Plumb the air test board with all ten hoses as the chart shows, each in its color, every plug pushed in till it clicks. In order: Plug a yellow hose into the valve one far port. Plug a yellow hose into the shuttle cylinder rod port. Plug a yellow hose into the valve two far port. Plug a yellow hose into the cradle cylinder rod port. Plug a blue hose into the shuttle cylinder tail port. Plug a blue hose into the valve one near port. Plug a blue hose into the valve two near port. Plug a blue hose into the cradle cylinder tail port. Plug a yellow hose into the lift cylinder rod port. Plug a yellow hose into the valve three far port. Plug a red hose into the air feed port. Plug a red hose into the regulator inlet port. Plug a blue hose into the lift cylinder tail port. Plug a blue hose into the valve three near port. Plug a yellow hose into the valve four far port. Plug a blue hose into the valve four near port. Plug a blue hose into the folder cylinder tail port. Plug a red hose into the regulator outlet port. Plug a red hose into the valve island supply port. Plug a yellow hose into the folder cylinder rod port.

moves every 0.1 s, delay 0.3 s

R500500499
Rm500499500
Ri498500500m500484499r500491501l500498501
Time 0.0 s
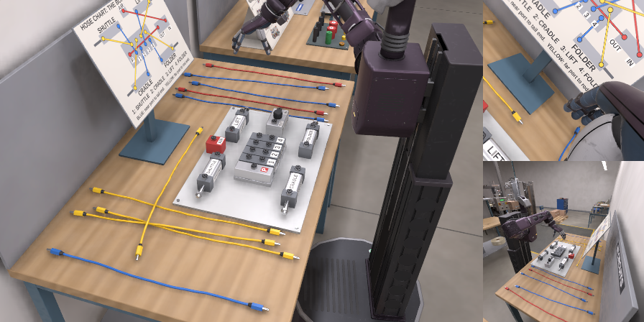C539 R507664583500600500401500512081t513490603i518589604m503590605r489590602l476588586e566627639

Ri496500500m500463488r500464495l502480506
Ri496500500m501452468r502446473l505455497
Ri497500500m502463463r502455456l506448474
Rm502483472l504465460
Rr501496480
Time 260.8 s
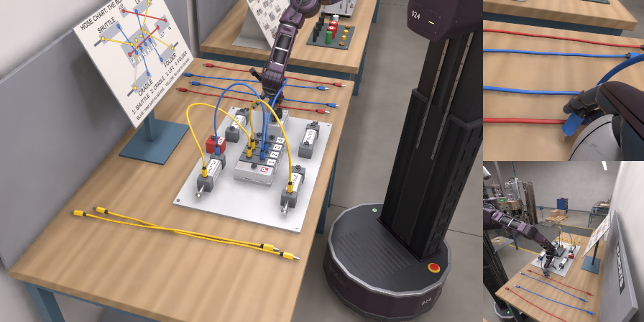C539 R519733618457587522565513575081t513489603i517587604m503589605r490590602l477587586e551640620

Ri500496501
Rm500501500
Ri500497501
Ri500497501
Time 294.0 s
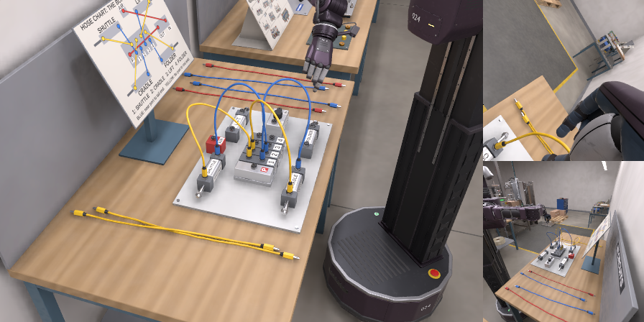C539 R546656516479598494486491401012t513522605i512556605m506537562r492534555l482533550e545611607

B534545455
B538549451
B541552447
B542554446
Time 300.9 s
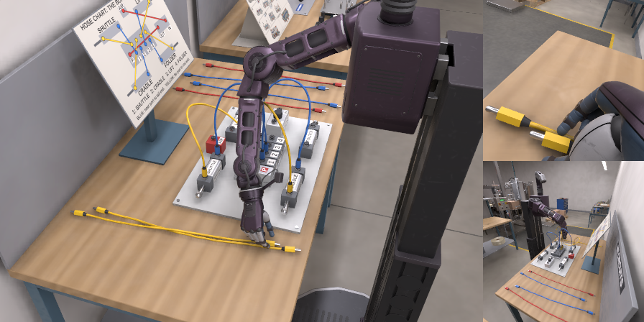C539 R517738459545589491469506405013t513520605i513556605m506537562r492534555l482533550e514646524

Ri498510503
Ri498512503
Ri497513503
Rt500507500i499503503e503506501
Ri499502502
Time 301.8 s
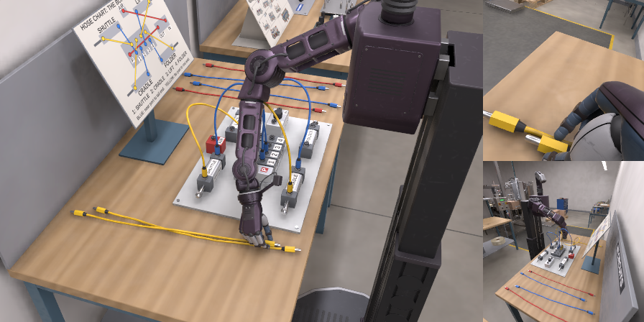C539 R516738457544589491469506405006t513525605i514550604m506537562r492534555l482533550e515647524

hold
hold
Rm500500499r500500499l500500499
Re504506501
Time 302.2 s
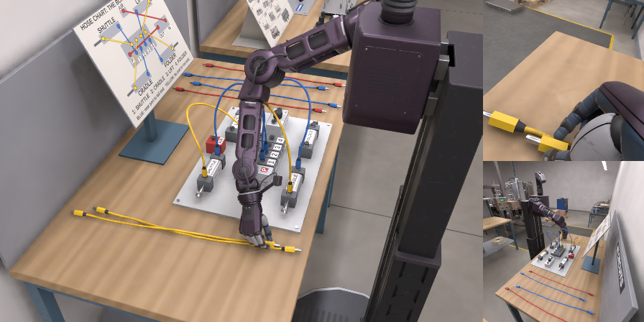C539 R516738457544589491469506405004t513527605i514550604m506537560r492534554l482533549e515647524

hold
hold
hold
hold
Re503506501
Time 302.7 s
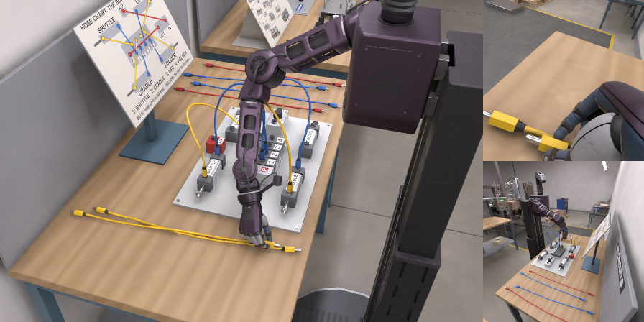C539 R516738457544589491469506405004t513527605i514550604m506537560r492534553l482533548e515648524

hold
hold
hold
R502504502e502504502
R503500502e501500504
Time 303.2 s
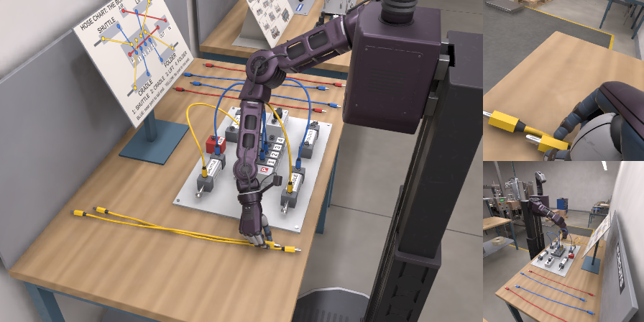C539 R516738457544589491469506405004t513527605i514550604m506537560r492534553l482533548e515648525

R502489502i500495499e496491505
R502475501e490477507
R501471499t500505499e489475506
R501482499t499504499i500497499m500500499
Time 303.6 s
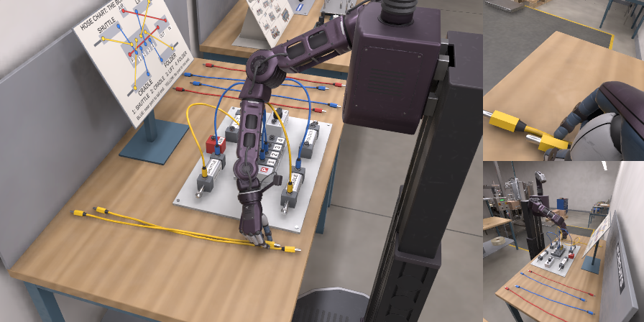C539 R517737458544589491469507405001t513530604i514551605m506537560r492534553l482533548e515647526

Rt499499502i500501502m499500503r500500503l500500502
Rt499499502
Rt500500501i500499501
Rt500503500i500495500m500500501
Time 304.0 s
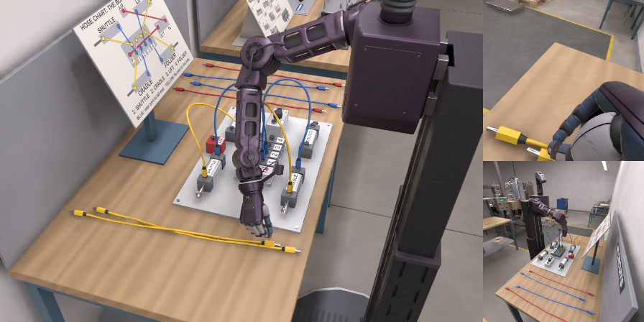C539 R517729458544589492469507405000t513536603i514546604m506537559r492534553l482533548e512640528

Rt500504499i500494499
Rt502516494i503484493m500500498r500500498l500500499
Rt502520491i504481490
Rt501511495i502490495
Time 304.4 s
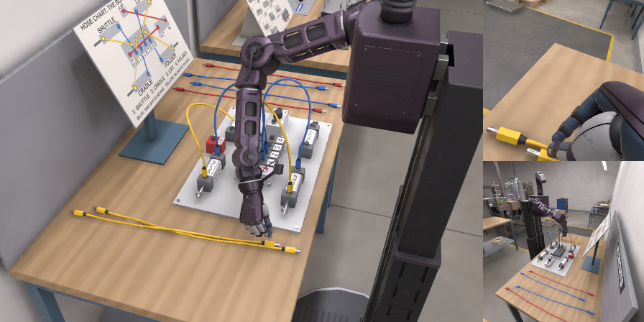C539 R517729458545589492469507405000t513535605i514546606m505537562r492534556l482533550e512640528

Rt501494499i500506499m500500501r500500501
Rt501483500i499515501l500500501
R499500499t501483501i499515501
R494500498t500487501e503505503
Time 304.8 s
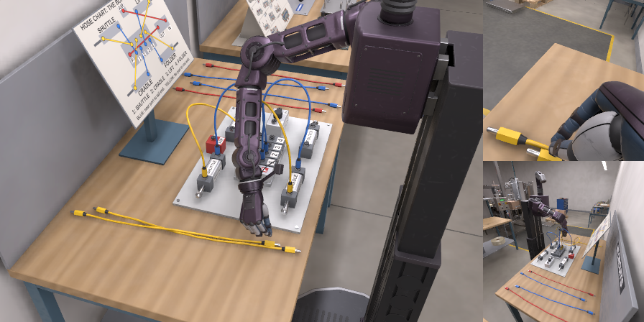C539 R517729458545589492469507405000t512537604i514544605m505537561r492534554l482533549e512640528

R488500497i499505500e504509502
R484501497e505511501
R485501497e505510500
R491500498
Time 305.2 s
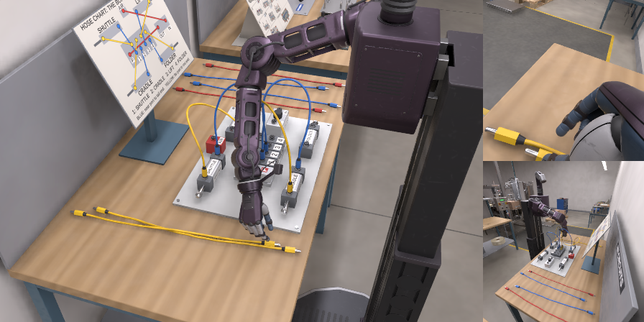C539 R515729458545589492469507405015t513520604i513559606m505537562r492534555l482533550e513642529

R498500498500500500500t500501500
hold
R501500499
hold
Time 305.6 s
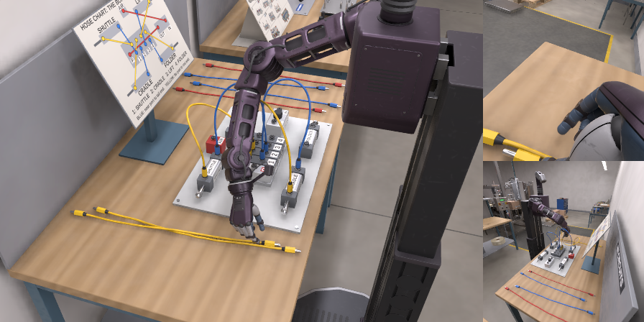C539 R510729457545589492469507405017t513519604i513560605m505537562r492534555l482533550e514644529

R503504500501498499500
R507512500503495498500e504511493
R511517499505492497500e507517489
R512519499506491497500e508518487
R512516499505493498500e508515490
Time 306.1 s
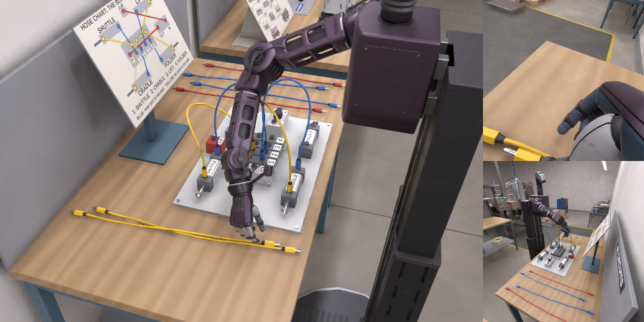C539 R512731457546589495472509404016t513520604i513560605m505537562r492534555l482533550e515646527

R510512500e506511496
R507506500e504506500
hold
hold
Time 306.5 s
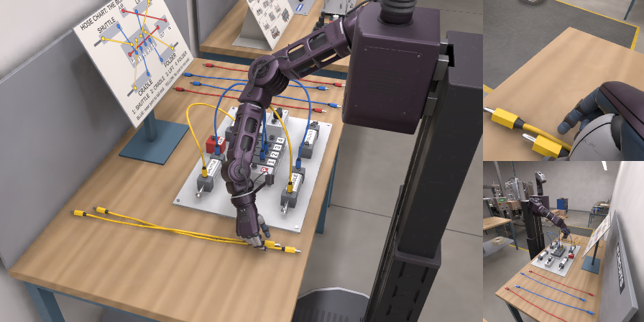C539 R516737457549587505481516403016t513520604i513560605m505537562r492534555l482533550e518653524

R502502500
Ri500499500
Rt500496500i500504500
Rt500485500i500517500
Ri500520500
Ri500522500
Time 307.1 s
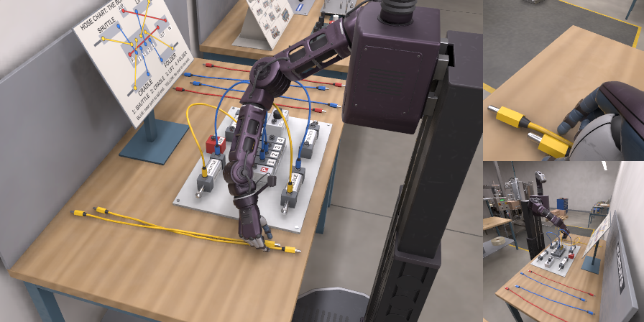C539 R517738457549587504481515403015t513520604i513559605m505537562r492534555l482533550e518653524

Ri499520499
Ri499518498
Ri498515497
R500499499i497512497
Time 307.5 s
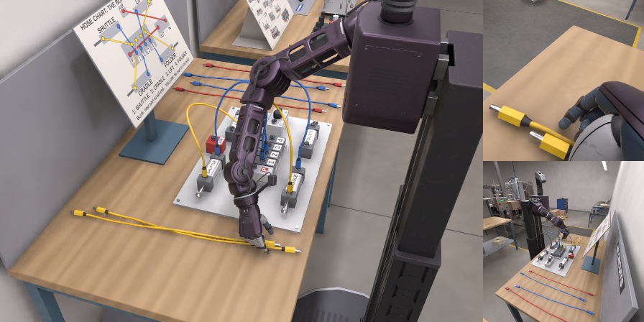C539 R517737458549587504481515403034t513506605i514569606m505537562r492534555l482533550e518653524

R500495499i497508498
R500494499i498500500e498496503
Ri500491502e500499502
Ri501490502
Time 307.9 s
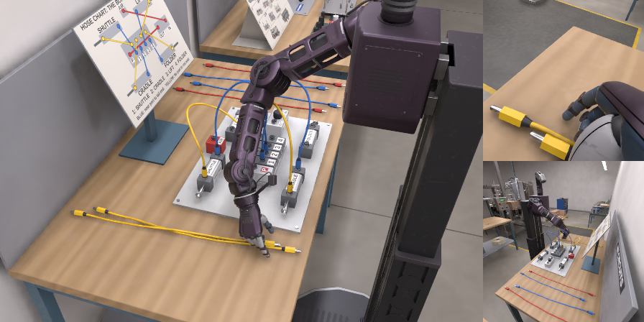C539 R517737458549587504481515403042t513505604i512583604m505537562r492534555l482533550e518652525

Ri501492501
hold
Rt499508500i500491500
Rt500510500i500487500
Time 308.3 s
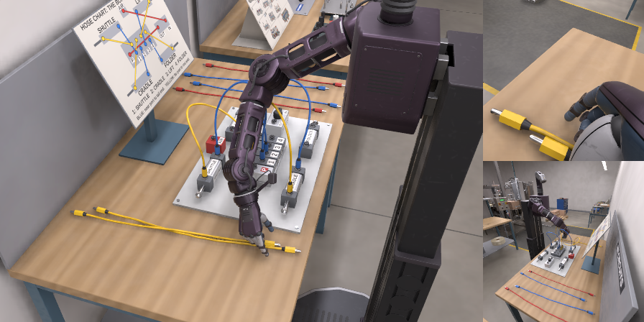C539 R517736458549587505481515403039t513505604i512576605m505537562r492534555l482533550e518652525

Rt500510500i500487500
Rt500509500i500495500
Rt500507500i500495500
Rt501504499i501493499
